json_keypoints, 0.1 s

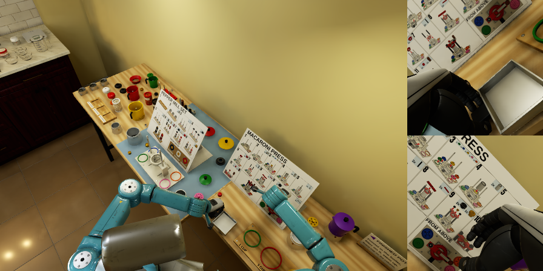R 483 -405 175, 0 0 -100, 77 -64 0, 27, tips 15 26 125, 24 68 126, 6 68 126. L 457 -140 24, 0 -1 -100, -81 58 0, 26, tips 15 -26 125, 24 -67 126, 6 -68 125. Base. Camera -84 -180 1199, 65 12 -75, 17 -99 0
{"right": {"points": [483.5, -405.5, 295.4, 465.2, -390.3, 175.4, 501.4, -420.5, 175.4], "thumb": [15.2, 25.9, 124.5], "index": [24.0, 68.3, 125.6], "middle": [6.0, 67.8, 125.5]}, "left": {"points": [457.5, -138.9, 144.3, 438.6, -126.2, 24.2, 476.3, -153.2, 24.3], "thumb": [15.4, -26.3, 124.5], "index": [23.8, -67.1, 125.7], "middle": [5.9, -68.3, 125.4]}, "base": [0.0, 0.0, 0.000]}

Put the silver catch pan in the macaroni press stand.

{"right": {"points": [483.8, -405.5, 295.2, 465.4, -390.4, 175.2, 501.7, -420.6, 175.1], "thumb": [15.3, 25.6, 124.6], "index": [23.9, 67.9, 125.8], "middle": [6.0, 68.0, 125.6]}, "left": {"points": [457.6, -139.8, 141.3, 442.4, -129.7, 21.2, 472.8, -151.6, 21.3], "thumb": [15.4, -31.3, 124.5], "index": [23.8, -61.1, 125.7], "middle": [5.9, -63.2, 125.4]}, "base": [-0.3, 0.0, 0.000]}
